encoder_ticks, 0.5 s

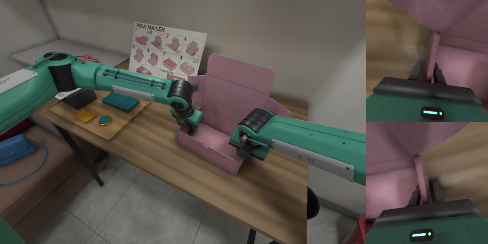R joints 106 33 -123 101 -101 56 -104, 642 -168 20, 32 0 -95, -6 -100 -2, 32. L joints 86 25 -96 94 68 -75 70, 655 58 21, 32 -3 -95, -5 -100 2, 32. Torso joints 516. Base. Camera 229 -169 523, 61 38 -70, 53 -85 0
3250,2423,644,3200,904,2690,864,32,3023,2332,958,3113,2825,1200,2840,32,516,0,0,2048

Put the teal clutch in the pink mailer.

3361,2468,680,3238,996,2757,762,42,3133,2399,1003,3179,2934,1127,2721,64,511,0,0,2048
